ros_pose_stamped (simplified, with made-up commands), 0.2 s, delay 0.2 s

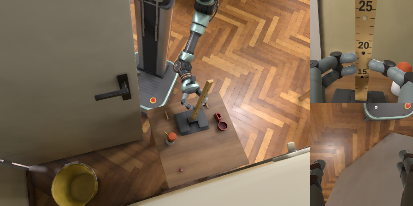R 328 -238 49, 0 0 -100, 0 100 0, 126, tips 0 -75 146, 12 74 147, -12 74 147. L 336 415 150, 78 61 10, 61 -79 5, 18, tips 0 20 130, 12 -15 131, -12 -15 131. Base. Camera 769 366 1141, -35 -13 -93, -40 92 2
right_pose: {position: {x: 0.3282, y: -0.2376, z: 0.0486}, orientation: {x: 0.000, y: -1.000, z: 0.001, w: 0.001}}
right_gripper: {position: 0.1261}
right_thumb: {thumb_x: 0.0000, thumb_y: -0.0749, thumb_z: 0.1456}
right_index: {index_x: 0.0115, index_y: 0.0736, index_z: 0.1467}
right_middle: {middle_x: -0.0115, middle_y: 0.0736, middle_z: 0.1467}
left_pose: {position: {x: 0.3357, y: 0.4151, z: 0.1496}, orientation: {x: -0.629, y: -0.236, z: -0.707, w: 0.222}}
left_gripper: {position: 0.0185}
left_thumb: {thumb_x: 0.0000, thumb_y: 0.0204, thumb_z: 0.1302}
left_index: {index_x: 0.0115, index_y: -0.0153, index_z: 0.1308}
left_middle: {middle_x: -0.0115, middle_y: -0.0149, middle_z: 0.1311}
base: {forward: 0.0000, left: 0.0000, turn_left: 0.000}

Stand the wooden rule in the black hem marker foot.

right_pose: {position: {x: 0.3280, y: -0.2375, z: 0.0486}, orientation: {x: 0.000, y: -1.000, z: 0.001, w: 0.001}}
left_pose: {position: {x: 0.3462, y: 0.4161, z: 0.1464}, orientation: {x: -0.661, y: -0.226, z: -0.677, w: 0.231}}
left_gripper: {position: 0.0038}
left_thumb: {thumb_x: 0.0000, thumb_y: 0.0096, thumb_z: 0.1234}
left_index: {index_x: 0.0115, index_y: -0.0082, index_z: 0.1276}
left_middle: {middle_x: -0.0115, middle_y: -0.0073, middle_z: 0.1271}
base: {forward: 0.0000, left: 0.0001, turn_left: 0.000}
